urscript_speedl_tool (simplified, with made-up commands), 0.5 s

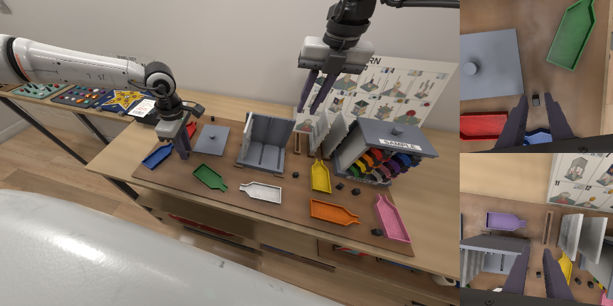R 224 266 383, 2 100 7, 96 0 -28, 24. L -157 424 346, 0 100 0, -16 0 -99, 30. Base. Camera 1261, 0 78 63, 100 0 0

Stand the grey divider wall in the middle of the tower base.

right: speedl(in_tool([0.060, 0.147, 0.081, 0.00, -0.14, 0.00]), a=5)
right: rq_move(207)
left: speedl(in_tool([0.000, 0.000, 0.000, 0.00, 0.00, 0.00]), a=5)
left: rq_move(195)
set_base([0.000, 0.000, 0.000])
